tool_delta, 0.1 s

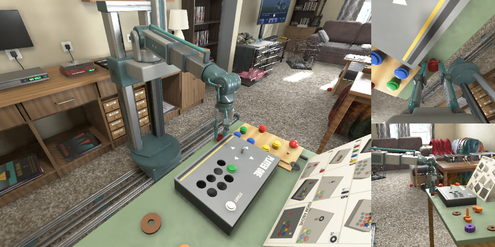R 153 474 611, 0 100 0, -100 0 4, 24. Base. Camera 513, 0 57 82, 100 -1 0

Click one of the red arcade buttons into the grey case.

R500500478500500500488 B500500500
